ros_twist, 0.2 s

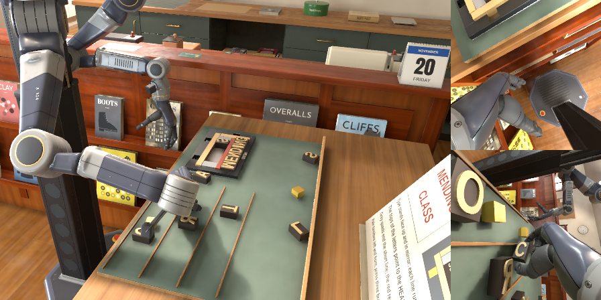R 424 -217 35, 26 59 -76, -82 55 14, 32, tips 15 14 125, 15 79 126, 6 43 74, -10 40 66, -21 39 59. L 164 126 -10, -52 -22 -82, -84 -4 54, 96, tips 15 12 123, 21 -106 124, 4 -106 125, -13 -107 122, -28 -104 102. Base. Camera 707 -953 645, -22 83 -51, 96 27 3

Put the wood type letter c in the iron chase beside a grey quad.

right_twist: {linear: {x: 0.000, y: 0.000, z: 0.000}, angular: {x: 0.00, y: 0.00, z: 0.00}}
right_gripper: {position: 0.026}
right_thumb: {thumb_x: 0.000, thumb_y: 0.025, thumb_z: 0.000}
right_index: {index_x: 0.000, index_y: -0.026, index_z: 0.000}
right_middle: {middle_x: 0.000, middle_y: 0.000, middle_z: 0.000}
right_ring: {ring_x: 0.000, ring_y: 0.000, ring_z: 0.000}
right_little: {little_x: 0.000, little_y: 0.000, little_z: 0.000}
left_twist: {linear: {x: 0.000, y: 0.000, z: 0.000}, angular: {x: 0.00, y: 0.00, z: 0.00}}
left_gripper: {position: 0.096}
left_thumb: {thumb_x: 0.000, thumb_y: 0.000, thumb_z: 0.000}
left_index: {index_x: 0.000, index_y: 0.000, index_z: 0.000}
left_middle: {middle_x: 0.000, middle_y: 0.000, middle_z: 0.000}
left_ring: {ring_x: 0.000, ring_y: 0.000, ring_z: 0.000}
left_little: {little_x: 0.000, little_y: 0.000, little_z: 0.000}
cmd_vel: {linear: {x: 0.000, y: 0.000}, angular: {z: 0.00}}
